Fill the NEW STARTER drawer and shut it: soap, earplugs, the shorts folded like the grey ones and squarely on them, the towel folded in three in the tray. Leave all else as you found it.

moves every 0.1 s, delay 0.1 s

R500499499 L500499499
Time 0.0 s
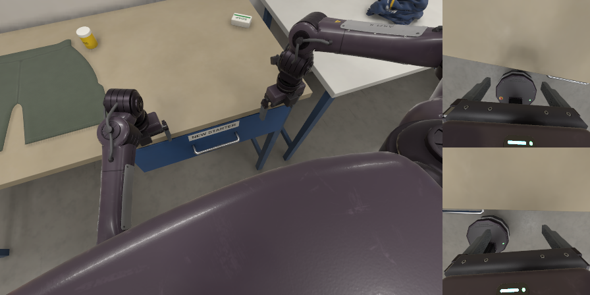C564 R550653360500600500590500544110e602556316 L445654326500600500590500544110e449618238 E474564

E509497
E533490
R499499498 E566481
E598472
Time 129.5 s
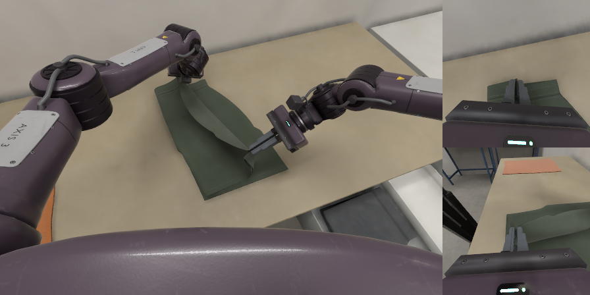C561 R523626318423557471462496592005e618548281 L463640407464573557593529522006e441565309 E500560

R516517505502500496500 L506506501
R516517505501500495500 L507506501501500499500
R517517505501500495500 L506506501
R516516505502501495500 L506506501
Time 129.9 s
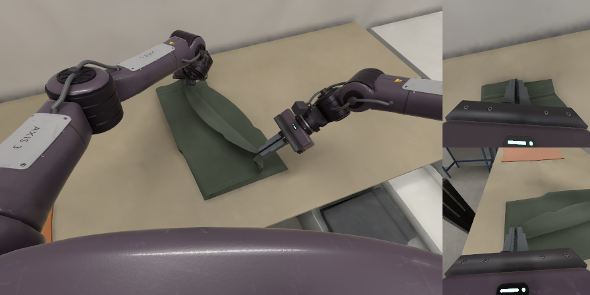C561 R531634321427563472462497592005e617548282 L466643409465573558593528522006e445567309 E500560

R516516505502501495500 L506506501500501499500
R516516505502500496500 L507506501
R516516505502500496500 L506506500501500499500
R517517505501500495500 L506507500501500499500
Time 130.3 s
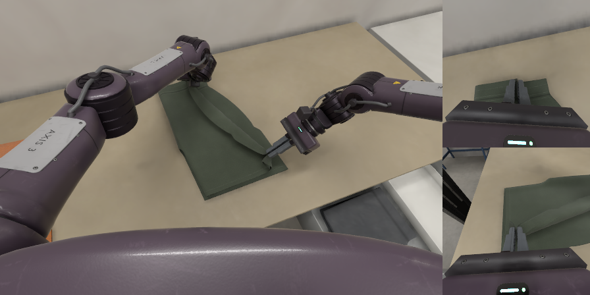C561 R538641324431568474462496592005e617549283 L469646410466573559594527521006e452569308 E500560

R516516504501500495500 L506506501501501499500e526506494
R514514504501500495500 L505504500e525506493
R512512503501500496500e496506504 L504503499e519505494
R509509501501500497500 L502503497e514505495
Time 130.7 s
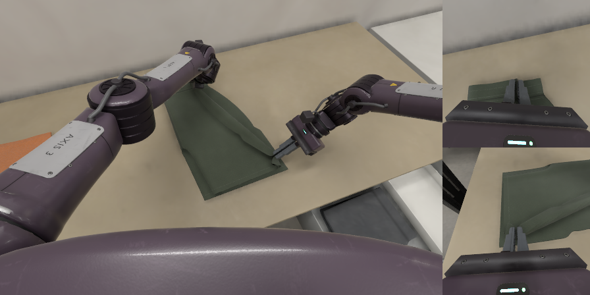C561 R545648327436573475462497592005e615549285 L472649412467573559594526521006e460570306 E500560

R507506500 L500501497e508504497
R503502500 L498499497e504503498
Le503501499
R500499498500500499500
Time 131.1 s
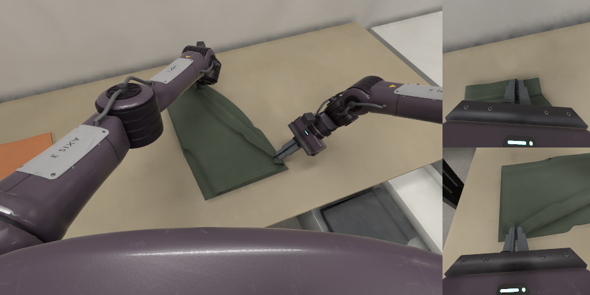C561 R547651328437574476462497592004e615551285 L473651412467573559594526521006e463572305 E500560

R500499498
R500499498500500500530 L498498496501500500528
hold
hold
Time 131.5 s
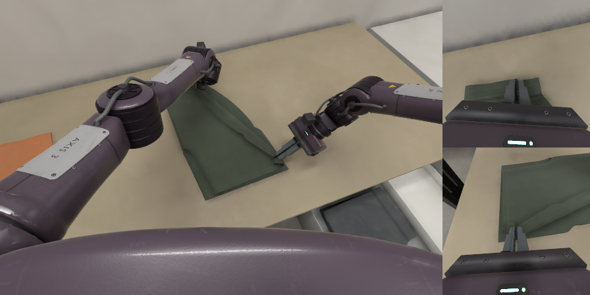C561 R547651328437574476462497592005e615551285 L474651412467573560594526521006e463572305 E500560

hold
hold
hold
hold
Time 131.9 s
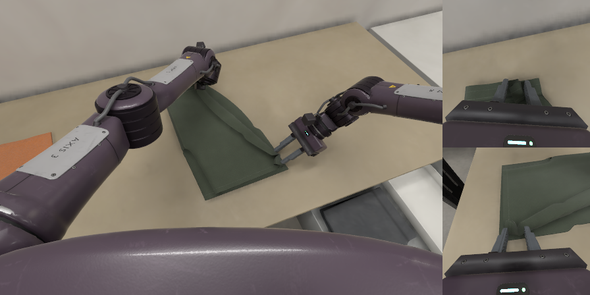C561 R548651327437574476462498592035e615551285 L473651412467573560594526521034e462572305 E500560

hold
hold
hold
R498499499
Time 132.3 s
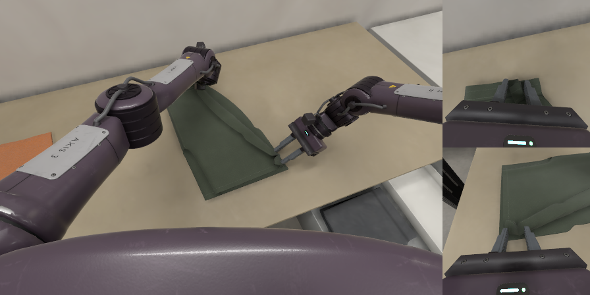C561 R547651327437574476462498592035e615551285 L473651412467573560594526521034e462572305 E500560

hold
R498499499
hold
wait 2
R501497500 L499495495
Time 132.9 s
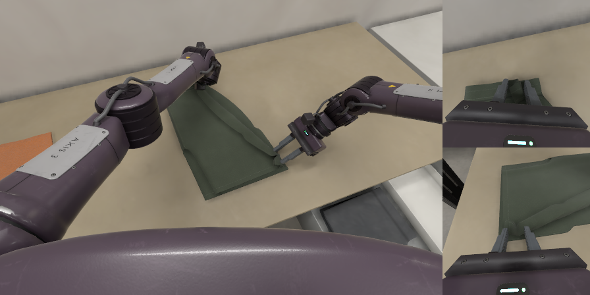C561 R547651328437574476462498592035e615551285 L473651412467573560594526521034e462572305 E500560

R503495500 L501492493
R504494501 L502489491e484498504
R505492501 L503487490e482498504
R507490501 L503485489499500499500
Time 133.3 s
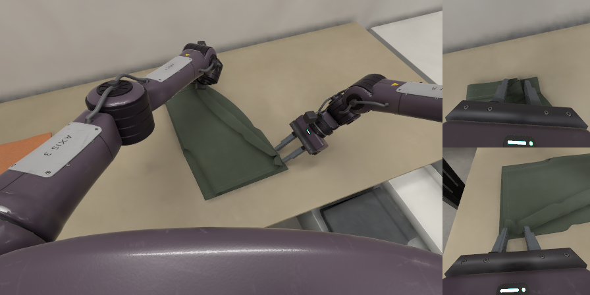C561 R548649328437574476462497592035e615550285 L474648411467573560594526521034e457571307 E500560

R508490502 L504484487499501499500
R508490502 L500483482497503497500
R509489503500500499500 L494484477493506495500
R510487504501500497500 L488486475491507494500
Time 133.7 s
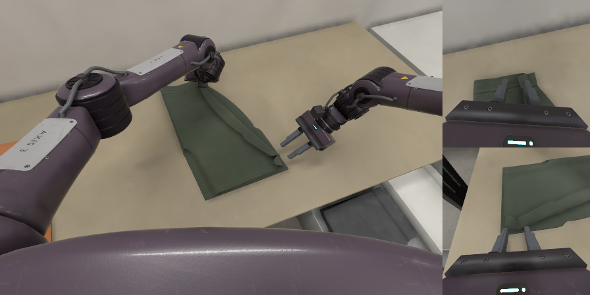C561 R552645329437574476462498592035e616548284 L476642405470575559595524518034e445569308 E500560

R511485505502501495500 L486488473490508493500
R512485507502501493500e500495500 L486488473490509493500
R512485508503501491500 L487488474490509493500e468493494
R512486508503501489500 L487489474490508492500e472490494
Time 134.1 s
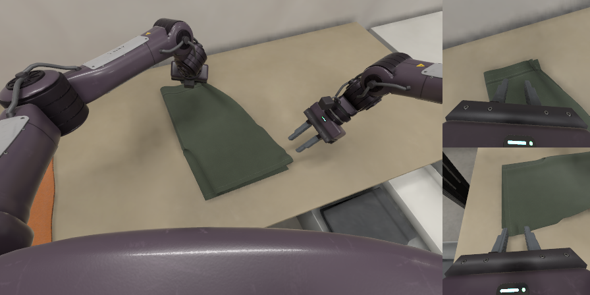C561 R558639333442579479463498593035e618545282 L471636395484584551599516503034e427567307 E500560

R512486508503501489500 L487489474490508492500e474491493
R510487507503501491500 L488490476491508494500
R508489506502500492500 L490492480492506495500
R506492504501500494500 L493493485494505496500
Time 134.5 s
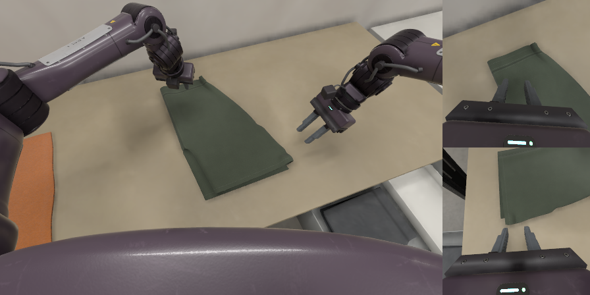C561 R563633336454587483464499593035e618540281 L466631384499592540599506489034e414563303 E500560

R504494503501501496500 L494496489496504497500
R502497501 L497498493
L499499497499500499500
hold
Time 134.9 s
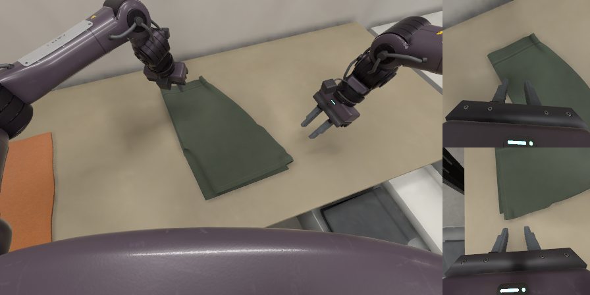C561 R565631338460590485465500594035e617538282 L464629379505594535599500484034e410563301 E500560

R500499499
hold
hold
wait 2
L499499499
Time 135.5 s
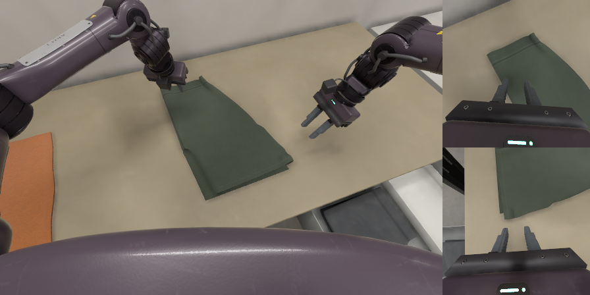C561 R566631338460590485465500594035e617538282 L464629380506594534599500484034e410563301 E500560

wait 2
R496500500501500499503 L500501496499502501503
R492501503501500498507 L501502493498505502507
R488502505501500497500 L503503490497508502500e504495503
R486503507501500497513 L504504487496510503513e504489504
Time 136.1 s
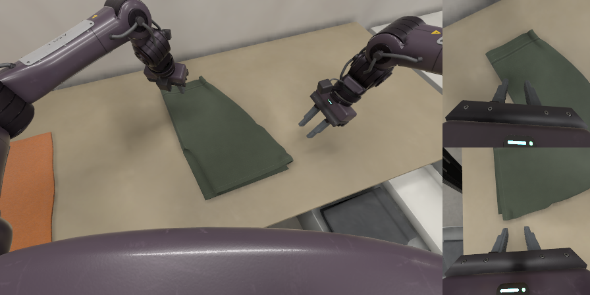C561 R563632340462591486465500594035e616538283 L464630378506595532598501479035e410563301 E500560

R483504509502500497500 L504505485495511504500e507487506
R482504509502500496507 L505506483495512504506e506488505
R482504509501500495500 L506505483495513504500e507488505
R482504509502500496506 L505505483495513504506e509487506
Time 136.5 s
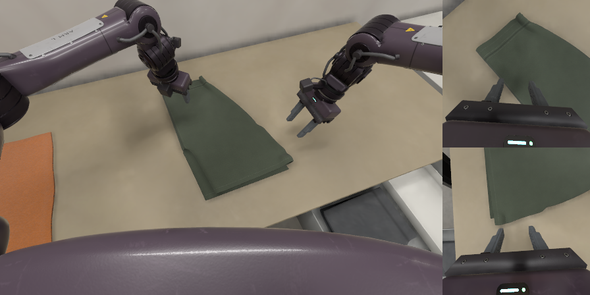C561 R556634344467594488465500594054e611538288 L467632371505597524592505462053e412557303 E500560

R482505510502500496500 L505505483495513505500e512488507
R482505509502500496506 L505505483494513505506e511490505
R481504509502500496500 L505506483494512504500e514489507
R482504510502500496506 L505506484495512504506e513489506
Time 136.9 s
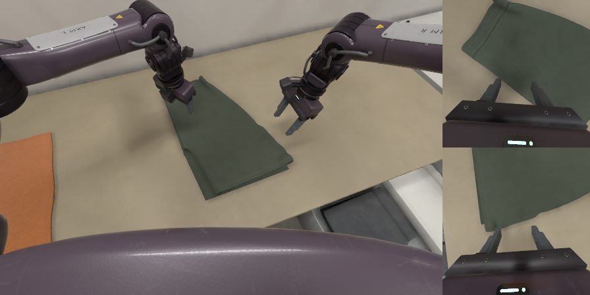C561 R549636348473596490465500594066e604538295 L469635365502599515582507443065e415552305 E500560

R482504510502500496500 L505505484495513504500e514488506
R483505508502500495506 L504506482494513505506e514490507
R481503510502500496500 L505504483495513504500e516489505
R481504509502500496506 L505505483495513504506e517488505
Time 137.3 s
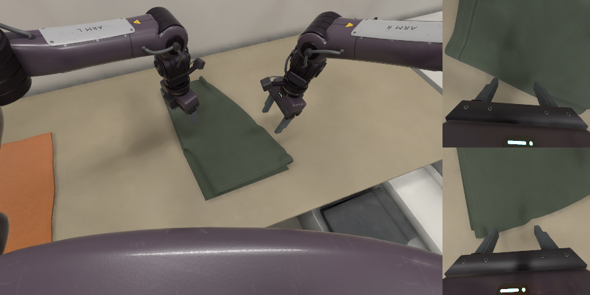C561 R541639353479598492464500593078e596539301 L472638358497600507569507428077e420547307 E500560

R482504509502500496500 L504505484495513505500e518490505
R483504510502500496506 L505505483494512505507e520492505
R482505510502500496500 L505505483494512504500e521495505
R482504509501500496505 L504505484495512504504e520495504
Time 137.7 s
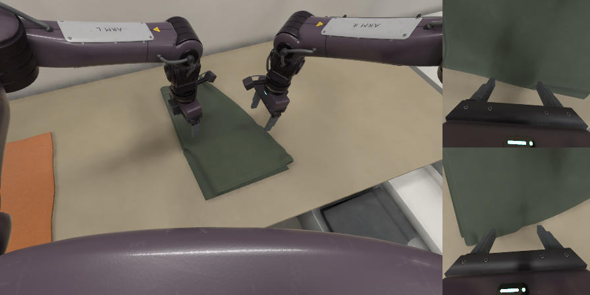C561 R533641358485599495464500593090e585540306 L474641351491600499553504415090e426542309 E500560

R484503508501500496500 L503505486496511504500
R488503506502500497500 L503504488496510503500
R491501504502500498500 L503502490497507502500
R493501502501500498500 L502501492498505502500
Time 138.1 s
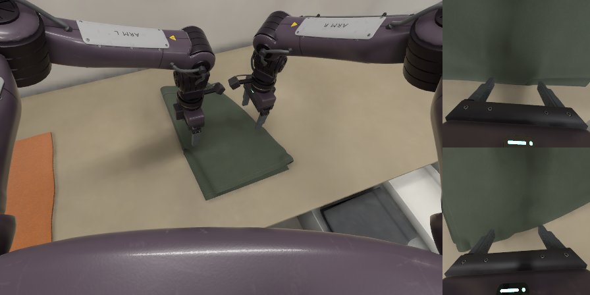C561 R526643362490599497464500593095e575541309 L476643345486599495538501408094e433540310 E500560

hold
R499500499 L500500498500500500503
L499500499500500500500
R500499499
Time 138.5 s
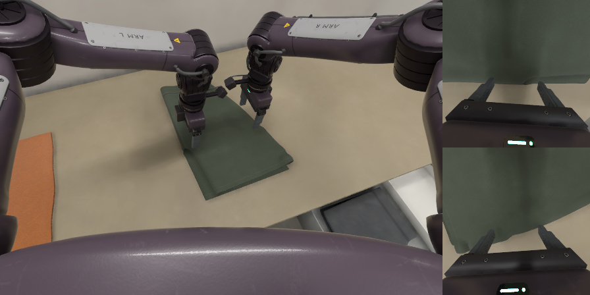C561 R525643363492600497464500593095e572542310 L476643344484599494536500407094e434540310 E500560

L500499499
hold
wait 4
R501500498
R502500498
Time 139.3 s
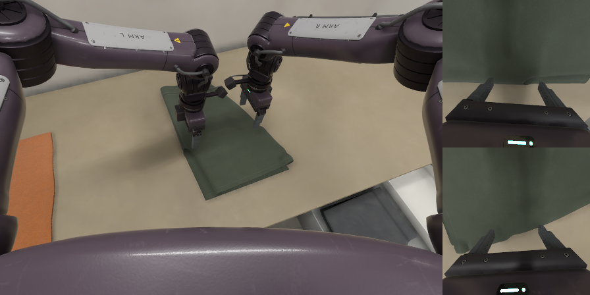C561 R525643363492600497464500593095e572542310 L476643344484599494535500406097e434540310 E500560

hold
R500499499
hold
hold
R500502498 L500502498
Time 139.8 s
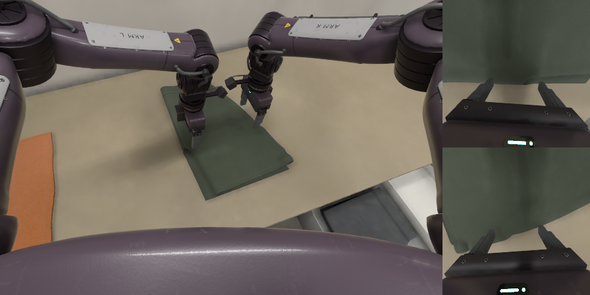C561 R525643363492600497464500593095e573542310 L476643344484599494535500406097e434540310 E500560

R500506497 L501506498
R500511497 L501510498
R500513497 L501513498
R499513497 L501513498
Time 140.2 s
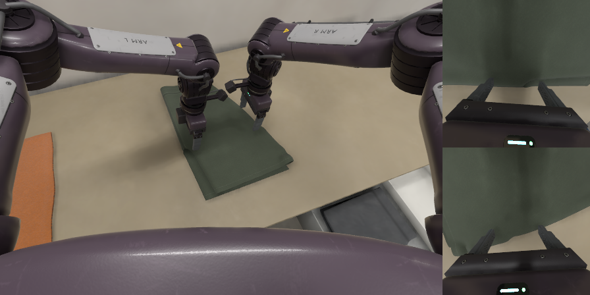C561 R525647362492600497464500593095e572544310 L477647344484599494535500406097e435542310 E500560

R499512497 L501512498
R500510497 L501510498
R500507498 L500508498
R500506499 L500506499
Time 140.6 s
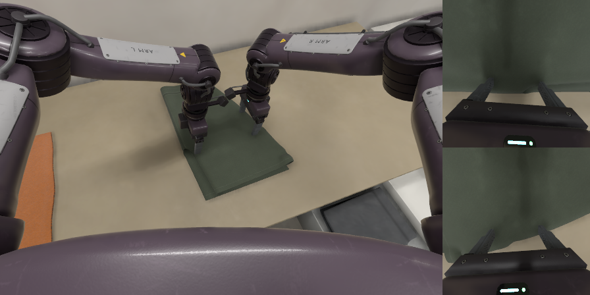C561 R525652362492600497464500593095e572547310 L477652344484599494535500406097e436546311 E500560

R500506499 L500505499
R500504498 L499504499
R500502498 L499502499
L500501498500500500497
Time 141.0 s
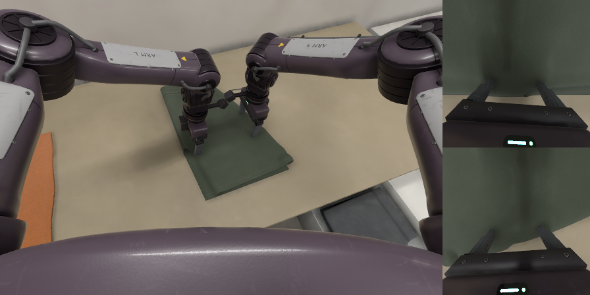C561 R525655362492600497464500593095e571549310 L477654344484598494535500406097e437547311 E500560

L500500498500500500496
R500499499 L500499499500500500509
L500499499
hold
hold
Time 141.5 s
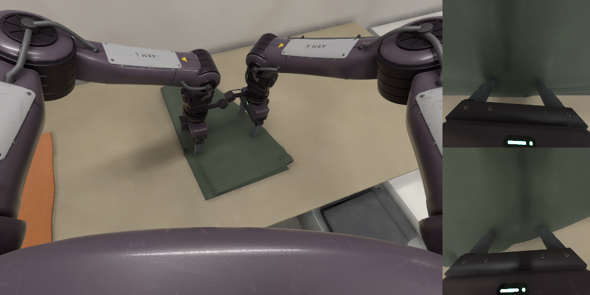C561 R525655362492600497464500593095e571549311 L477655344484598494535500406093e437548311 E500560

hold
hold
hold
R500501499 L500501498
R500503499 L500503499
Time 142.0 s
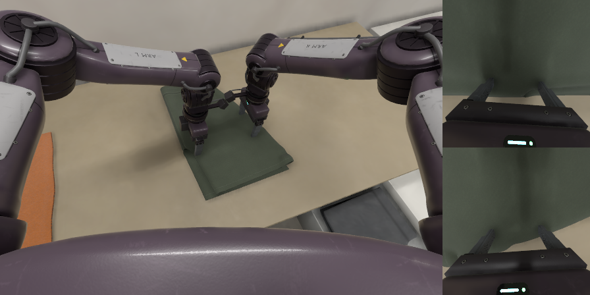C561 R525655362492600497464500593095e571549311 L477655344484598494535500406096e437548311 E500560

R500503498 L499503499
R500503498 L500503499
L500503499
hold
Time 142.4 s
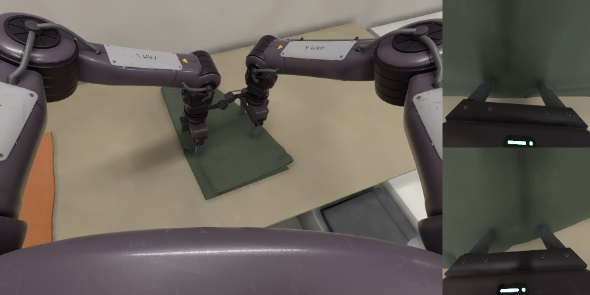C561 R525656362492600497464500593095e570550311 L477656344484598494535500406096e438548311 E500560

hold
R500502499500500500495 L500503499500500500494
hold
hold
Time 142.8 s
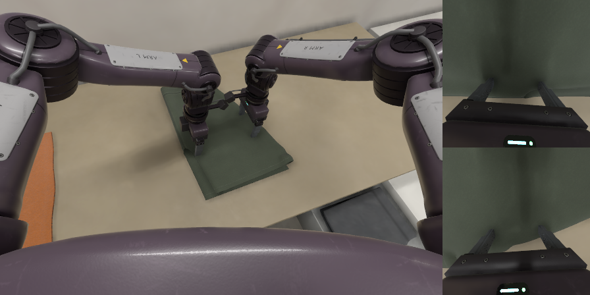C561 R525656363492600497464500593095e570550311 L477656345484598494535500406096e438548312 E500560

hold
hold
hold
R500502498500500500494 L499503498500500500493
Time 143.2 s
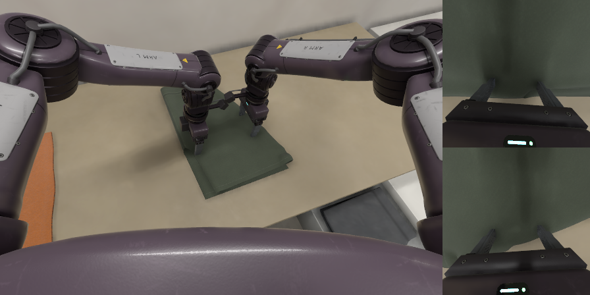C561 R525656363492600497464500593090e570550311 L477656345484598494535500406090e438548312 E500560

hold
hold
hold
R501502499501500500494 L499503498500500500494
hold
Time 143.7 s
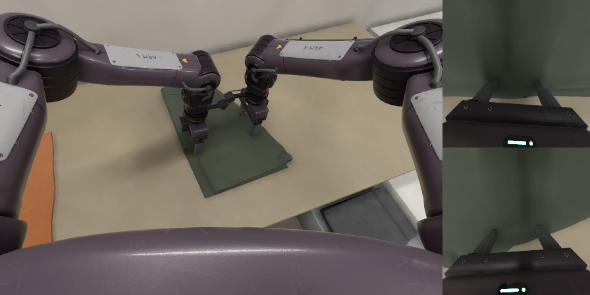C561 R525656362492600497464500593079e570550311 L477656344484599494535500406079e437548311 E500560

hold
hold
R500502499500500500493 L499502499500500500493
hold
hold
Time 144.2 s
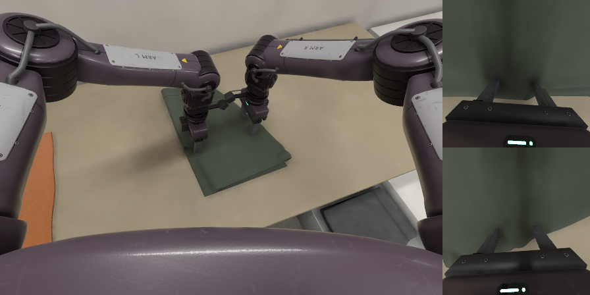C561 R525656362492600497464500593072e570550311 L477656344484599494535500406072e437548311 E500560

hold
R500502498500500501494 L499502499500500501494
hold
hold
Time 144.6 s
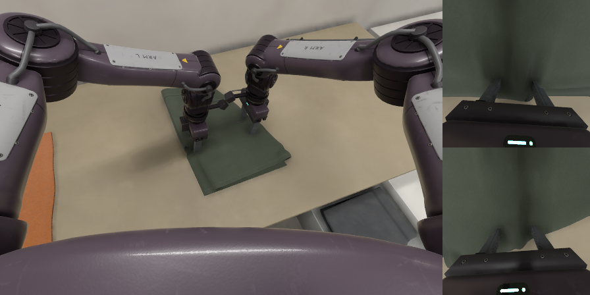C561 R525656362492600497464500593066e570550311 L477656345484599494535500406067e438548311 E500560

hold
R500502499500500500493 L499502498500500500493
hold
hold
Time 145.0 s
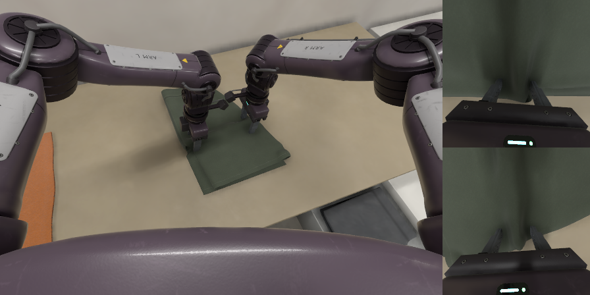C561 R525656362491600497464500593060e570550311 L477656344484599494535500406060e437548311 E500560

hold
R500502498501500500494 L499502499500500500494
hold
hold
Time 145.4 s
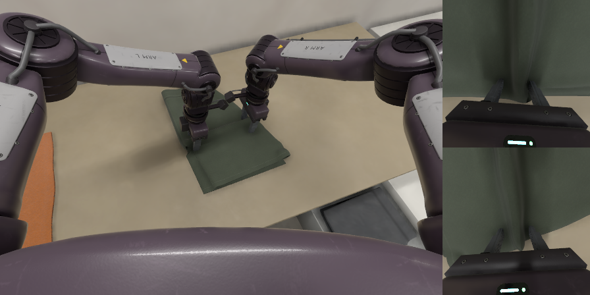C561 R525656362492600497464500593054e570550311 L477656344484599494535500406055e437548311 E500560

hold
R500502498500500500494 L499502499500500500493
hold
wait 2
R500502499500500500494 L499502498500500500493
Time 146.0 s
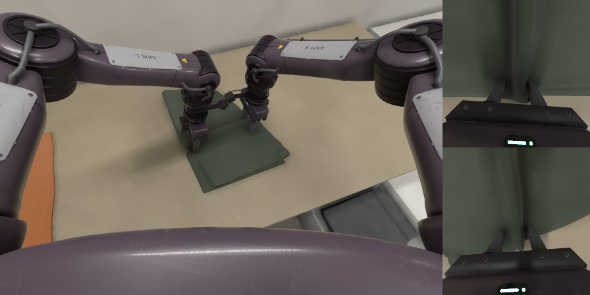C561 R525656362492600497465500594048e570550311 L477656344484599494535500406048e437548311 E500560

hold
hold
hold
R500502498500500500493 L499502499499500501493
